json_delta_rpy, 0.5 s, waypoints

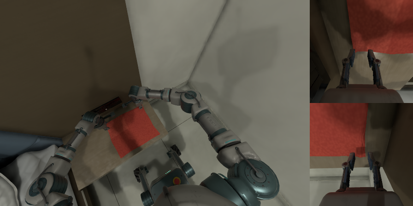R 663 -86 420, 0 1 -100, 100 3 0, 36. L 643 188 420, 0 0 -100, -100 -1 0, 36. Base. Camera 336 -27 1284, 31 -18 -93, -51 -86 0

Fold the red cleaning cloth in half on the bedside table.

{"right": {"position": {"x": 3.0, "y": -0.1, "z": 8.8}, "rotation": {"roll": -0.1, "pitch": 0.1, "yaw": 0.0}}, "left": {"position": {"x": 3.9, "y": 0.7, "z": 9.8}, "rotation": {"roll": 0.1, "pitch": 0.1, "yaw": 0.0}}, "base": {"forward": -0.1, "left": 0.0, "turn_left": 0.0}}
